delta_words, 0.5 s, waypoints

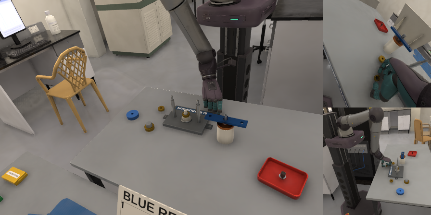R 147 581 711, 0 100 1, 3 1 -100, 17, tips 17 25 106, 17 70 108, 6 43 74, -10 40 66, -21 39 59. Base. Camera 578, -9 60 80, 99 15 0

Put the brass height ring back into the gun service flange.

R down 3 tipaway 0 close 8t501505500i501495499m500500500r500500499l500500500 B500500500
